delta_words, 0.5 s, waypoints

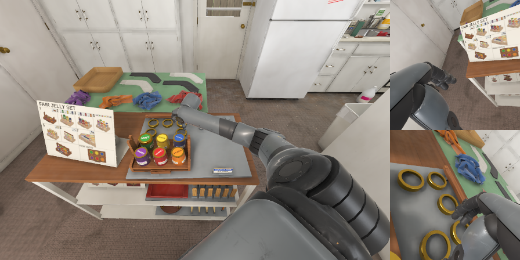R -88 590 618, 3 100 -1, -60 3 80, 74, tips 16 1 123, 28 91 125, 6 92 125, -13 40 66. L -555 248 -20, 0 100 0, 57 0 -82, 96, tips 17 13 122, 29 -106 123, 6 -107 125, -18 -107 121. Base. Head -35 46. Camera 693, 0 72 69, 100 0 0

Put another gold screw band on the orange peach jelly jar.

R right 7 down 30 away 5 ccw 8t500500500i500500500m500501500r500500499 L left 1 down 1 B500500500 E500500
